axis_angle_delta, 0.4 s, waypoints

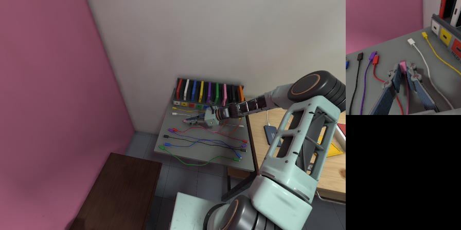R 538 186 22, 4 82 -57, 100 -5 0, 15. Base. Camera -5 154 697, 63 16 -76, 24 -97 0

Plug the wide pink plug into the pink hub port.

position: -2.1 -6.5 10.4; rotation: -0.01 -0.01 -1.00 21.1; gripper: 0.0
base: 0.0 0.0 0.0
